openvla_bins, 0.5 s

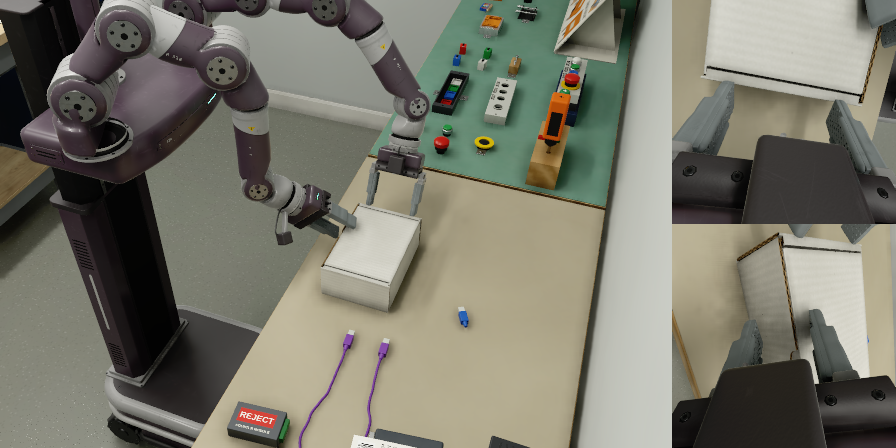R 13 4 1479, 76 40 51, 65 -36 -67, 47. L 124 -43 1518, -16 94 28, -93 -24 27, 89. Base. Camera 1059, 0 -75 -66

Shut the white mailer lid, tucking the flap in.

128 132 132 128 128 128 126 128 128 128 128 128 128 243 128 128 128
